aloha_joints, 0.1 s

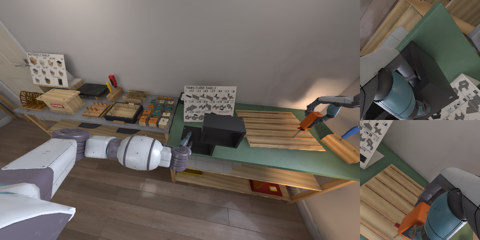R joints 59 68 -40 75 82 -60 -15, 733 -639 296, 0 0 -100, 98 22 0, 35, tips 22 29 153, 30 84 155, 6 84 154. L joints 63 40 -95 121 -4 -70 -93, 602 31 136, 97 -24 0, 1 0 100, 10, tips 22 -36 155, 29 -66 154, 6 -67 152. Torso joints 554. Base. Camera 129 13 756, 70 12 -71, 17 -99 0
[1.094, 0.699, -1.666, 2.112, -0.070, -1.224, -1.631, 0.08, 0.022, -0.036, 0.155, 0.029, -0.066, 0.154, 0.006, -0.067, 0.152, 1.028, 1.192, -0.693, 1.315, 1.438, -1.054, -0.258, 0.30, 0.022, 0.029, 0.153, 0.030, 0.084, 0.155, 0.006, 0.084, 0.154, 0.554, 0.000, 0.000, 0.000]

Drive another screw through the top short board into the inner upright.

[1.093, 0.702, -1.666, 2.113, -0.071, -1.223, -1.631, 0.00, 0.024, -0.055, 0.150, 0.029, -0.055, 0.150, 0.007, -0.062, 0.150, 1.048, 1.170, -0.735, 1.390, 1.394, -1.040, -0.176, 0.17, 0.027, 0.070, 0.139, 0.029, 0.056, 0.145, 0.006, 0.070, 0.148, 0.554, 0.000, 0.000, 0.000]
